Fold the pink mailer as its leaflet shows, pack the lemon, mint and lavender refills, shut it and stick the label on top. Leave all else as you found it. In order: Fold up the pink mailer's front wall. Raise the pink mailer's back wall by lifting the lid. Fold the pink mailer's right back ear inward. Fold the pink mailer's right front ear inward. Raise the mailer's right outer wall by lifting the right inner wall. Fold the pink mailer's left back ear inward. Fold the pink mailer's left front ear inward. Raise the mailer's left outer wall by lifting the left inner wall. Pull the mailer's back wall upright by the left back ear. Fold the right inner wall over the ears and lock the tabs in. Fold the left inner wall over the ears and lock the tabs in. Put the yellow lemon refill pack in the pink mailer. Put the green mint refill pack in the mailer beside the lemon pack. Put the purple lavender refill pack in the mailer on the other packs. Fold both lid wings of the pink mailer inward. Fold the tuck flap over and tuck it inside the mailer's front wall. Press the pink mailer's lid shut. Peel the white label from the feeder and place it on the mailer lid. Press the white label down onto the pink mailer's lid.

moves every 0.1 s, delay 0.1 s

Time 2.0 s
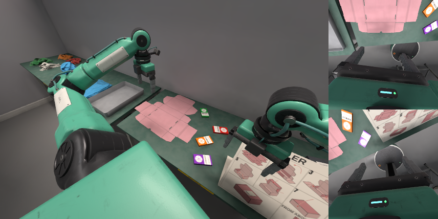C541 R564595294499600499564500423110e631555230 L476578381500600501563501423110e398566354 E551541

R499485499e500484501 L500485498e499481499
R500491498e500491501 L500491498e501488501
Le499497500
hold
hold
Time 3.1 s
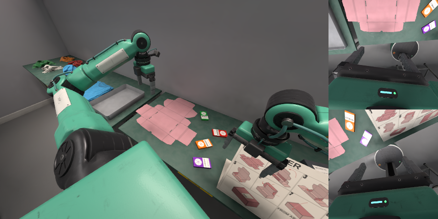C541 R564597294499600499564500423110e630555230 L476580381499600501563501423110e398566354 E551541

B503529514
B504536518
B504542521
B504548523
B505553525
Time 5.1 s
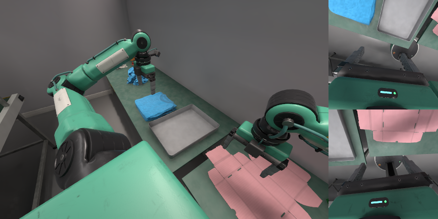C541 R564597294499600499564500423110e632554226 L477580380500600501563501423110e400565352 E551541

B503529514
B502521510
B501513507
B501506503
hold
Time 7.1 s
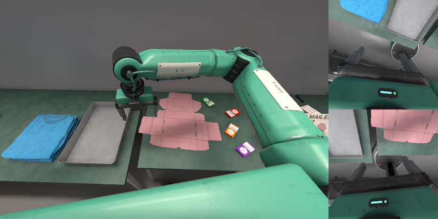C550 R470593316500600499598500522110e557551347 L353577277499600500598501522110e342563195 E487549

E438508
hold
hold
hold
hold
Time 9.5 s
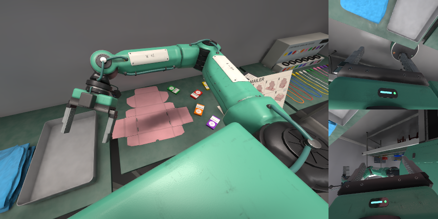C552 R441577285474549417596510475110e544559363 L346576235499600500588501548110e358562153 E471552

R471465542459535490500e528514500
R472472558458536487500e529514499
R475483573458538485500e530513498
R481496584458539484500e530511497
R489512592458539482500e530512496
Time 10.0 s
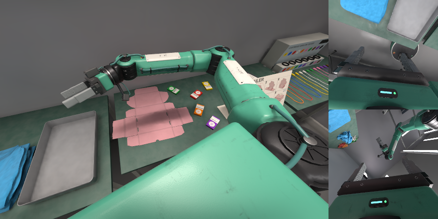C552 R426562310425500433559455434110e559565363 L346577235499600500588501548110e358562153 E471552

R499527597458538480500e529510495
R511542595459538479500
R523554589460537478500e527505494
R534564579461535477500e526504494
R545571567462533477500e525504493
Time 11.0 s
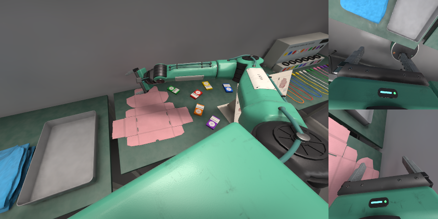C552 R454617385423558526460423550110e589570356 L345576235499600500588501548110e357562153 E471552

R557546493472518482500
R552537488475516483500
R546530485478514485500
R540523484480511488500
R534517484483509490500
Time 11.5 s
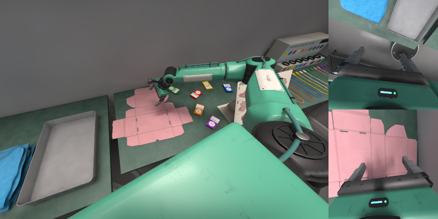C552 R483641382454588510466472590110e597570353 L345576235499600500588501548110e357562153 E471552

R527512485486507492500
R520508488490505493500
R514505492493503495500
R508502495496502498500
hold
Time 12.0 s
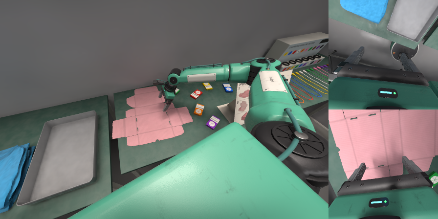C552 R497647375467594494475498597110e601570351 L345576235499600500588501548110e357562153 E471552

hold
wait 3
R501498499
hold
hold
hold
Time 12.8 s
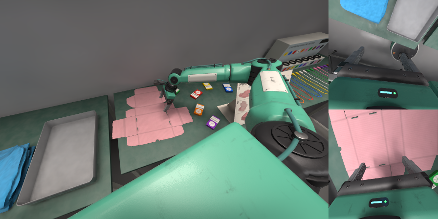C552 R497647374467594493476499597110e601570350 L345576235499600500588501548110e357562153 E471552

hold
L501500499
L501502498
L500504498501499499500
L499506497501499498500
L499508496501499498500
L500510496502499497500e503509498
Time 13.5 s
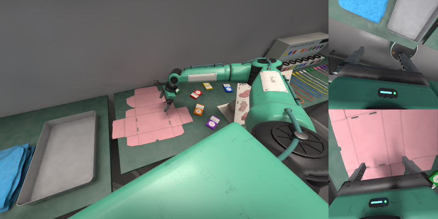C552 R497647374467594493476499597110e601570350 L345579234501600501587499549110e358563152 E471552

L500512497502499497500e503513497
L499515497502499496500e504515496
L500518498502499496500e504516497
L501520499503499495500e505518497
L503523500504499495500e506520497
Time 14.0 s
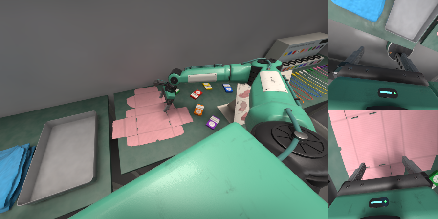C552 R497647374467594493476499597110e601570350 L344587234508600504586491550110e360570150 E471552

L504524502504500494500e506522498
L506526505504501494500e505524502
L507528509505501493500e505526505
L510531513505502492500e505529507
L513532517506503492500e505531510
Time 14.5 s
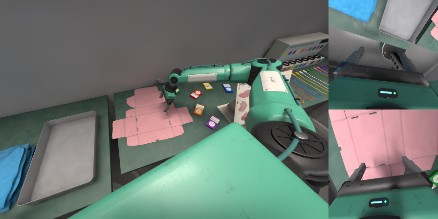C552 R497647374467594493476499597110e601570350 L347602237521597512584476548110e364583149 E471552

L517531522506504492500e504532514
L520530527507505492500e504533518
L523530532507506492500e504533522
L528529537507508492500e503533527
L532526541508509493500e503532531
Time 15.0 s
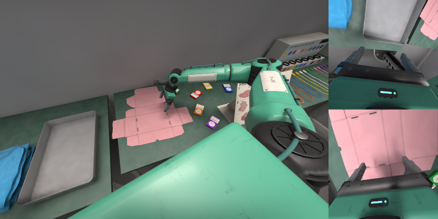C552 R497647374467594493476499597110e601570350 L357619252537591520584459536110e366601158 E471552

L537522546509510493500e502531536
L541518549509511493500e502529541
L545514552509513494500e501526546
L550510553509515495500e501522550
L554505553509516497500e501518553
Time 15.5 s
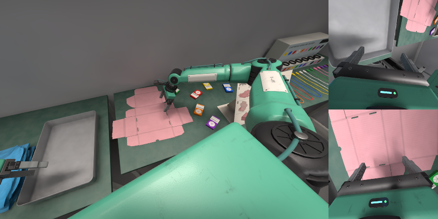C552 R497647374467594493476499597110e601570350 L378629278552582523583445510110e367616177 E471552

L557501552509516498500e501514556
L560497550509517499500e501509558
L562493547509518500500e501504560
L563491543509518501500e501498560
L563490537508519502500e502493560
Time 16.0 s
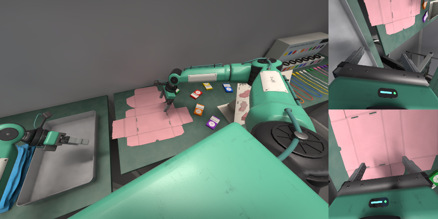C552 R497647374467594493476499597110e601570350 L409629305560578516579444475110e368622206 E471552

R500499499 L563489532508519504500e503488560
L561489527508519506500e504484559
L558491522508519507500e505480556
L555493517507519508500e506476553
L551495512507518509500e507473550
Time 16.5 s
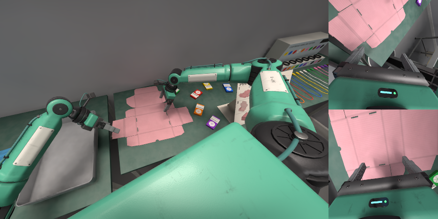C552 R497647374467594492476499597110e601570350 L441624320556583506569458441110e369615237 E471552

L546497508506517510500e508470547
L540499505506516510500e509469543
L534502503506516511500e509467539
L528505500505515511500e510467536
L522505499505513512500e510466532
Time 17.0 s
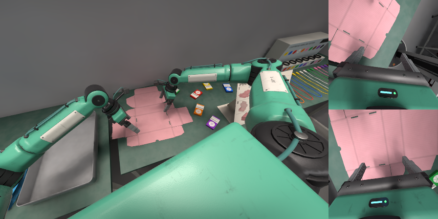C552 R497647374467594492476499597110e601570350 L463625324539592500553478418110e374599262 E471552

L517506499505512512500e510467528
L513507499504512511500e511468525
L509508499503510511500e511471522
L504508500503509511500e512472520
L501507500503508510500e510474516
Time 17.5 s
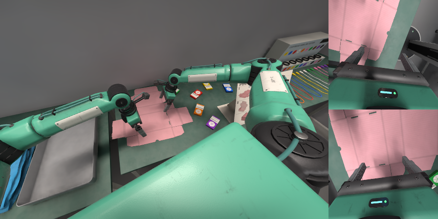C552 R497647374467594492476499597110e601570350 L471629324518598501538494408110e379582276 E471552

L500506499503507509500e509477513
L499506499503506508500e508479511
L497505499502505507500e507481509
L496503500502504506500e506485507
L497502500501503504500e505490505
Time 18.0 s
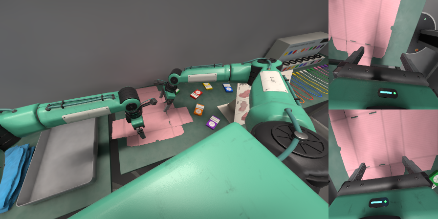C552 R497647374467594492476499597110e601570350 L470633325503600504527503404110e384569283 E471552

L498502499501503503500
L498500499
L499500499
hold
L500499499500500501500
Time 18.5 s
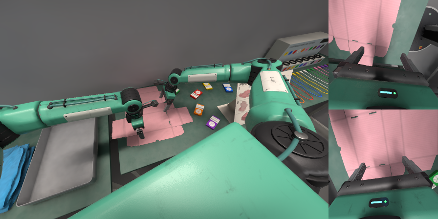C552 R497647374467594492476499597110e601570350 L469634325499600505524505403110e385566285 E471552

hold
R500499499500500500490 L501499498500500500490
R492510501 L518507498e516503510
R480525504500500499500 L543517499
R474537505 L553530504
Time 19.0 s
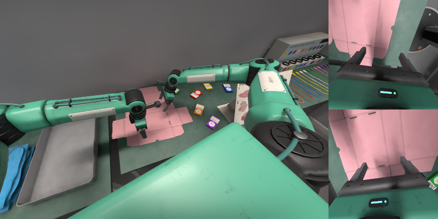C552 R495650375467594492476500597100e600571351 L475636325499600505524505403100e388567287 E471552

R474540504 L547542509
R481528501500500500500e475514507 L532552513501500501500
R491510498 L519558516
L508543512
L502519504
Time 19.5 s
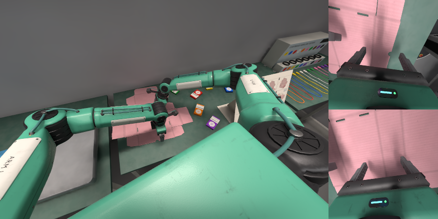C552 R485664376468594492476500597100e587578354 L494661331497600505524505403100e410582294 E471552

R500499499
hold
hold
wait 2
R499498498 L499498498
hold
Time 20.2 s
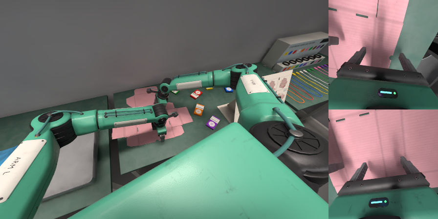C552 R485664376468594492476500597100e587578354 L494663332498600505524506403100e412585294 E471552

hold
R500499499
hold
R500502498 L500502499
R498512497 L500510500
R497521497 L500516500e505506500
